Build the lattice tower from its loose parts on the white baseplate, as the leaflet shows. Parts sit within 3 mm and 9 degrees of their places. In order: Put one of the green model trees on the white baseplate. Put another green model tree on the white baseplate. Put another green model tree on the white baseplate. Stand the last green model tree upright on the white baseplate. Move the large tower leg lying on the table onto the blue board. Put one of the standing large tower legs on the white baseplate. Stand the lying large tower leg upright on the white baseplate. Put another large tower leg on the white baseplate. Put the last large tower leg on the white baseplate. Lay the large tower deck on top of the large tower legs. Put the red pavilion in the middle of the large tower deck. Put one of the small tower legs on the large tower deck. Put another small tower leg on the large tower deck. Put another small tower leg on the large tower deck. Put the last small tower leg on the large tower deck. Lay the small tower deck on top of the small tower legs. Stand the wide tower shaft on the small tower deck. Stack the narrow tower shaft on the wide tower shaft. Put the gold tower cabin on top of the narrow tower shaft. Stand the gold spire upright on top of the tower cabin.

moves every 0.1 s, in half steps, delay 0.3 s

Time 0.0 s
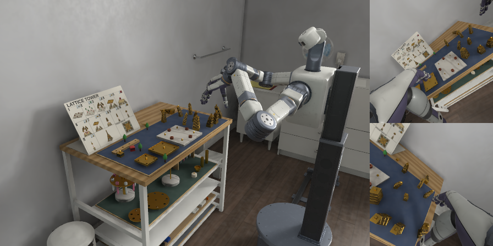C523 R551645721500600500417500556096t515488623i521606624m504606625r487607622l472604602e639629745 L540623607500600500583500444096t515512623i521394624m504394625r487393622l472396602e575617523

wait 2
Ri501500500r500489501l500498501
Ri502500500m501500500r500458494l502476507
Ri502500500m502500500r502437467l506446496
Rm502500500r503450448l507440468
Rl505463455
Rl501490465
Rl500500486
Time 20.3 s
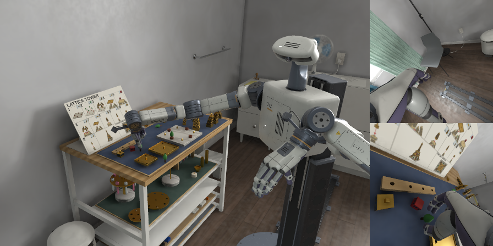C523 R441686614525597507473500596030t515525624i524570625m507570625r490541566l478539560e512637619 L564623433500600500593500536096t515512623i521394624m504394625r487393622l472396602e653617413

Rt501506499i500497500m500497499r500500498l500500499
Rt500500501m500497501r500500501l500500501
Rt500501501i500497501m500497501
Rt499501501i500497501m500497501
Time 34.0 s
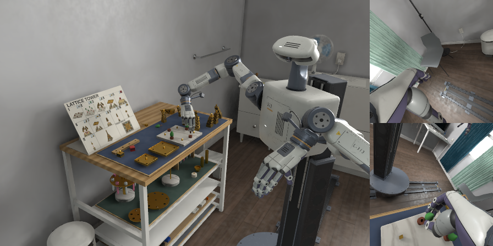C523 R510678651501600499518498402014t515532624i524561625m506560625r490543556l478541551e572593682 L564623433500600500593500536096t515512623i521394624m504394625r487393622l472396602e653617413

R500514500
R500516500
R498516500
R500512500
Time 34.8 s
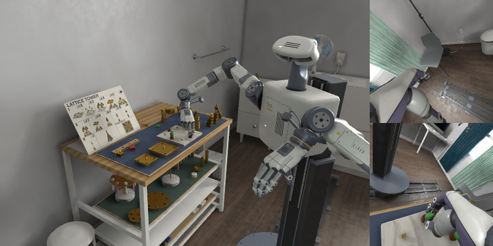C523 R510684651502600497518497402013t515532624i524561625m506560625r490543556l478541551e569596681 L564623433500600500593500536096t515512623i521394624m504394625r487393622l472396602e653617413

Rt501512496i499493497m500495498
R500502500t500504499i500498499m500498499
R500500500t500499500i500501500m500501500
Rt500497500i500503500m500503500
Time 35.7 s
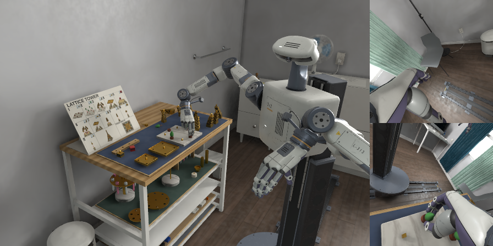C523 R510684651502600498518497402020t515529624i524564625m506563625r490543556l478541551e569596681 L564623433500600500593500536096t515512623i521394624m504394625r487393622l472396602e653617413

R500452500r500500504l500500503
R500440502r500500502l500500502
R500430502r500500502
R500432500r500500502
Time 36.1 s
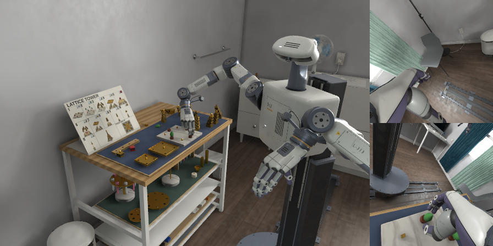C523 R510682651502600498518497402033t515523624i523571625m506571625r490541562l478540556e570595682 L564623433500600500593500536096t515512623i521394624m504394625r487393622l472396602e653617413

R498442500l501500501
R498454502r500499501
R500474502
R500488500
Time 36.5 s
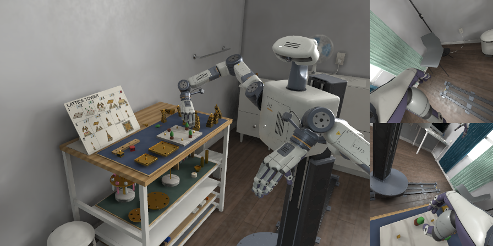C523 R510669651501600498518497402033t515523624i523571625m506571625r490541565l478540558e574591682 L564623433500600500593500536096t515512623i521394624m504394625r487393622l472396602e653617413

Rl500499501
hold
hold
Rt500499501i500502501
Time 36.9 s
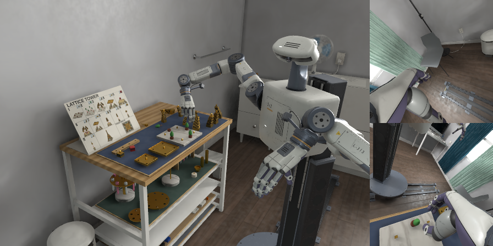C523 R509663651502600498518497402033t515523624i523571625m506571625r490540566l479540559e576589682 L564623433500600500593500536096t515512623i521394624m504394625r487393622l472396602e653617413

Rt500492502i499510502m499492496
Rt500480502i496522502m499476477
Rt500472499i494527499m500476462
Rt500474497i494523496m501486462
Ri495512497m501496477
Rm500498490
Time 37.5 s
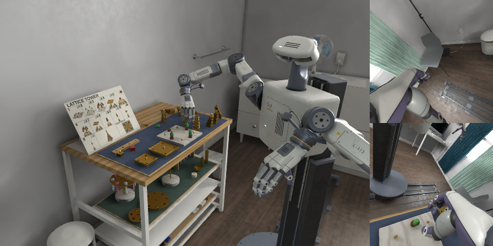C523 R509663651502600497518497402042t515514626i522583628m505559617r490540566l478539560e576589682 L564623433500600500593500536096t515512623i521394624m504394625r487393622l472396602e653617413

Ri499502499m500499494
hold
hold
B500500496
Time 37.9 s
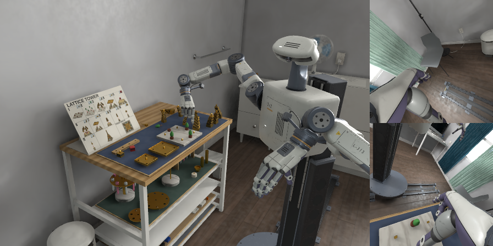C523 R509663651502600497518497402070t515489623i516604624m506544579r490540566l478539560e576589682 L564623433500600500593500536096t515512623i521394624m504394625r487393622l472396602e653617413

B499500482
B498499464
B497498450
B497498448
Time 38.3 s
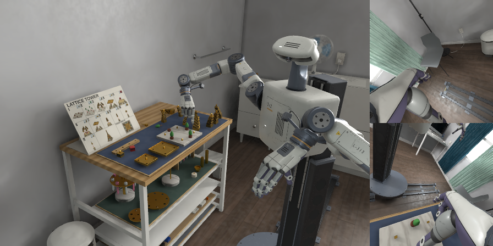C523 R510663651502600498518497402072t515488623i515606623m506544575r490540566l478539560e576589682 L564623433500600500593500536096t515512623i521394624m504394625r487393622l472396602e653617413

B498498456
B499499472
hold
hold
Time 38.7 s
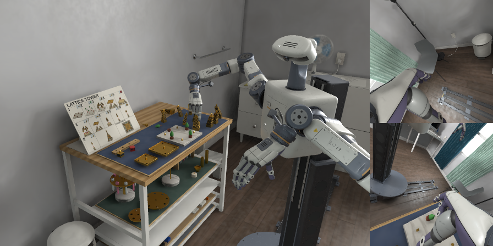C523 R523663666501600497506497400072t515488623i515606623m506544575r490540566l478539560e593589688 L550623442500600500597500524096t515512623i521394624m504394625r487393622l472396602e636617412

hold
hold
R500502502
hold
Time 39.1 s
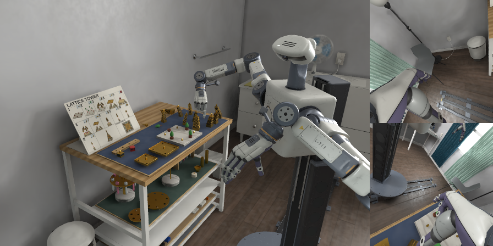C523 R529663671501600497501497400072t515488623i515606623m506544575r490540566l478539560e600589690 L545623446500600500598500519096t515512623i521394624m504394625r487393622l472396602e629617412

hold
hold
hold
hold
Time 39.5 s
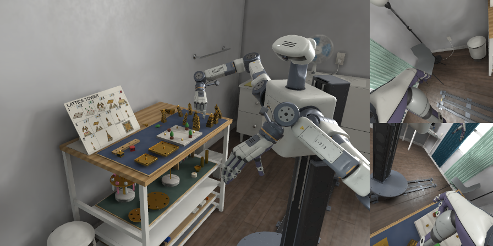C523 R529663671501600497501497400072t515488623i515606623m506544575r490540566l478539560e600589690 L545623446500600500598500519096t515512623i521394624m504394625r487393622l472396602e629617412

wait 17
B500500502
B500500513
B500500530
B500500546
B500499552
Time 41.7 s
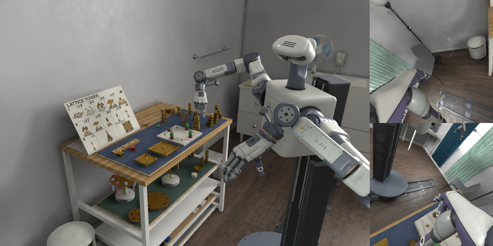C523 R529663671501600497501497400072t515488623i515606623m506544575r490540566l478539560e600589690 L545623446500600500598500519096t515512623i521394624m504394625r487393622l472396602e630617412

B500499548
B499500533
hold
hold
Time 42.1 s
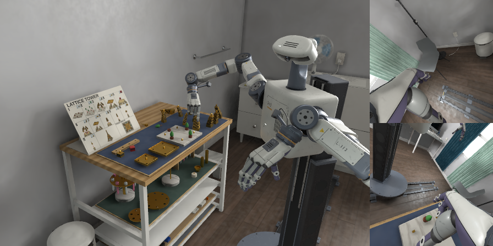C523 R516663659501600497512497401072t515488623i515606623m506544575r490540566l478539560e584589686 L558623438500600500595500530096t515512623i521394624m504394625r487393622l472396602e646617413

hold
hold
hold
hold
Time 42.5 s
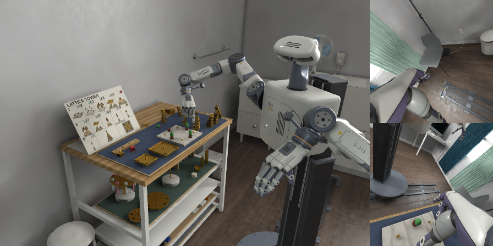C523 R511663652502600498518497402072t515488623i515606623m506544575r490540566l478539560e577589683 L566623434500600500593500536096t515512623i521394624m504394625r487393622l472396602e654618415

hold
hold
hold
Re502506500 Le504492500
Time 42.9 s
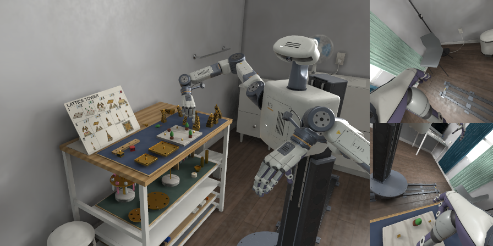C523 R511663653502600498518497402072t515488623i515606623m506544575r490540566l478539560e577589683 L565623434500600500593500536096t515512623i521394624m504394625r487393622l472396602e654617415

R500498500e504510500 Le508486501
Re506516501 L500498500e512482501
Re506518499 Le514478501
Re506522499 L500498500e518472504
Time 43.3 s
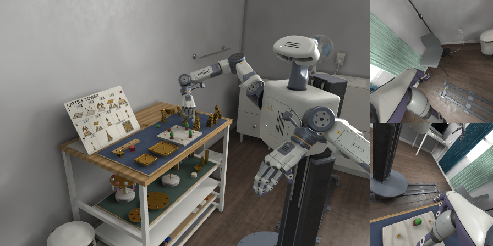C523 R511663653502600497518497402072t515488623i515606623m506544575r490540566l478539560e577590683 L565623434500600500593500536096t515512623i521394624m504394625r487393622l472396602e654617415

Re508526499 Le521468508
Re508530499 Le523468512
Re508534499 Le519472514
Re508536499 Le517478516
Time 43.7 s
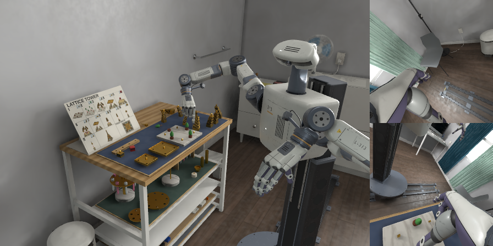C523 R511663653502600497518497402072t515488623i515606623m506544575r490540566l478539560e578593683 L565623434500600500593500536096t515512623i521394624m504394625r487393622l472396602e657613415

R500498500e508538501 Le513484515
Re506538501 Le509492515
Re504536498 Le507496515
Re504540498 Le504500516
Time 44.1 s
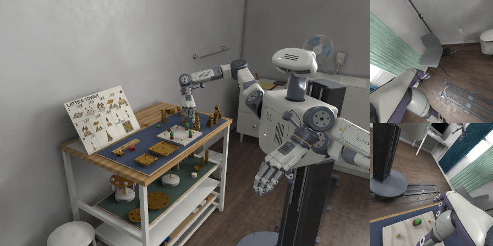C523 R511663653501600498518497402072t515488623i515606623m506544575r490540566l478539560e580599683 L565623434500600500593500536096t515512623i521394624m504394625r487393622l472396602e661607418

Re502544498 Le504502516
Re502544500 Le502506516
Re500542500 Le500508516
Re500542498 Le499510514
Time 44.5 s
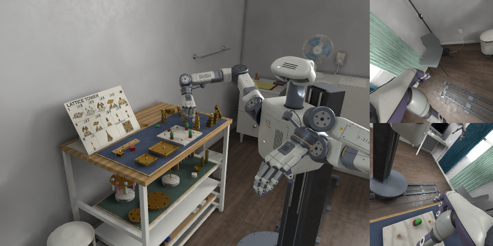C523 R511663653501600498518497402072t515488623i515606623m506544575r490540566l478539560e581607683 L565623434500600500593500536096t515512623i521394624m504394625r487393622l472396602e662606421

Re498542498 Le499510516
Re498544498 Le499512516
Re496544500 L500500500e499514516
R500502500e496540500 Le497514514
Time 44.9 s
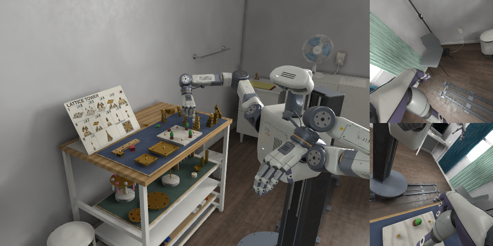C523 R511663653501600497518497402072t515488623i515606623m506544575r490540566l478539560e582615683 L565623434500600500593500536096t515512623i521394624m504394625r487393622l472396602e662607424

Re496532500 Le497512512
Re496526500 Le497510510
Re496520500 Le497508508
L500502500
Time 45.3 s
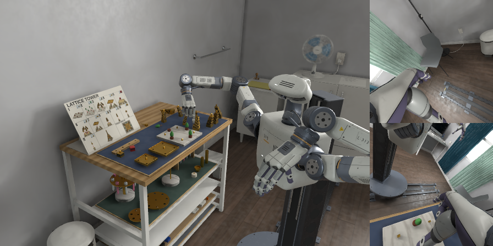C523 R511663653501600498518497402072t515488623i515606623m506544575r490540566l478539560e581623682 L565623434500600500593500536096t515512623i521394624m504394625r487393622l472396602e662609427

R500502500e498512500 Le500506504
hold
hold
hold
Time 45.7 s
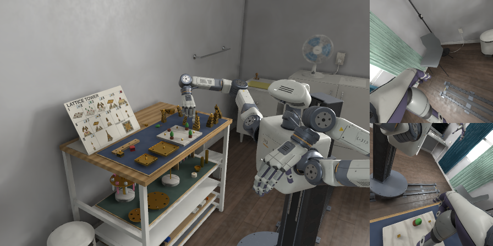C523 R511663653502600498518497402072t515488623i515606623m506544575r490540566l478539560e581628682 L565623434500600500593500536096t515512623i521394624m504394625r487393622l472396602e661611428

hold
hold
hold
hold
R489504507500514504500t500512501i500485502
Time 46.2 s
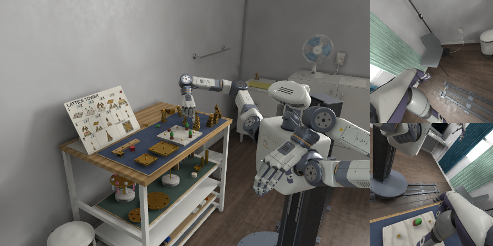C523 R511663653502600497518497402072t515488623i515606623m506544575r490540566l478539560e580629682 L565623434500600500593500536096t515512623i521394624m504394625r487393622l472396602e661611429

R481508514499530508500t500516501i500482502
R474510520499538512500t500514501i500485501
R474510520501540512500t500512500i500488500
R474510518501540512500t500513500i500488500
R474510518503540512500t500513500i500488500
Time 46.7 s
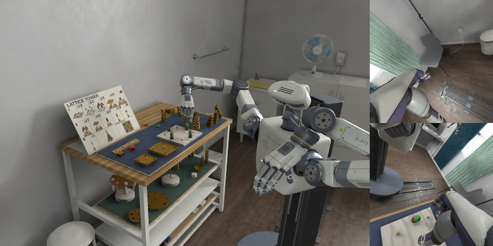C523 R508664654498600497506497400051t515501624i515590625m506544575r490540566l478539560e582628682 L565623434500600500593500536096t515512623i521394624m504394625r487393622l472396602e661611429

R474510518503538512500t500511500i500495500e531484495
R474510518503540512500t500507500i500495500e529480493
R474510518503540510500t500501499i500495499m500500499l500500499
R474510518505538511500t500502500i500497500
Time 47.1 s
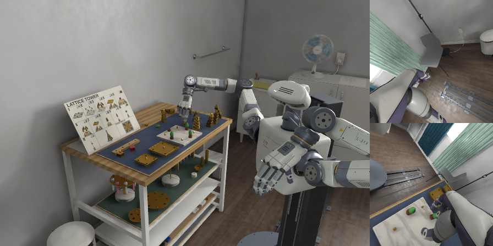C523 R503666658490599500480498402029t515516625i515576626m506544575r490540566l478539560e588626682 L565623434500600500593500536096t515512623i521394624m504394625r487393622l472396602e661611429

R472510517507538511500t500504499i500495499
R472510515507538511500t501511498i501490498m500500498r500501498l501501498
R472510515507540511500t500502500i500498500m500500501r500501500l501500500
R474510516507540511500t500497501i499504501r500500501
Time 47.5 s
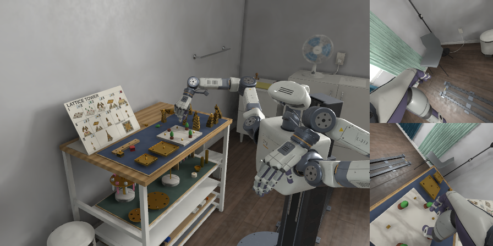C523 R498668661485599505458498409023t515520624i515572625m506543574r490540566l478539559e593623681 L565623434500600500593500536096t515512623i521394624m504394625r487393622l472396602e661611429

R472510515507540511500e506456480
R472512515509540509500l500500501
R472512515509538507500
R472510515509538507500
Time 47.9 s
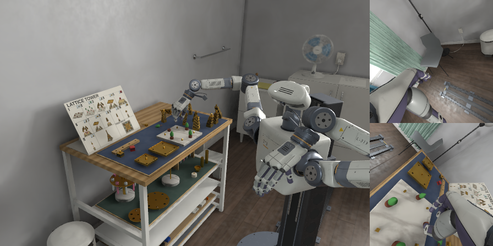C523 R492670665480597515433498426019t515523624i515571625m506543574r490540566l479539559e596618679 L565623434500600500593500536096t515512623i521394624m504394625r487393622l472396602e661611429

R470510517511538507500
R470510515512540505500
R470510515512540505500
R470510515512540505500e428416411
